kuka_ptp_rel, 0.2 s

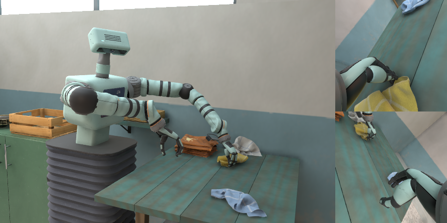R joints 82 69 -79 127 71 -69 84, 463 -137 952, 0 0 -100, 92 40 0, 40, tips 13 13 104, 18 66 105, 4 66 105. L joints 85 52 -107 69 105 -22 14, 629 243 814, -2 1 -100, -90 44 2, 0, tips 12 -46 102, 18 -40 105, 4 -39 104. Torso joints 245. Base. Camera 919 -1264 1324, -38 91 -16, 92 39 3

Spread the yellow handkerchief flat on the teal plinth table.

R: PTP_REL {A1 0.14, A2 0.06, A3 0.04, A4 0.08, A5 0.14, A6 -0.08, A7 0.04}
R: GRIP(39.8)
L: PTP_REL {A1 2.22, A2 0.46, A3 -2.10, A4 1.57, A5 -1.01, A6 1.01, A7 2.15}
SET_torso({t1 -0.9})
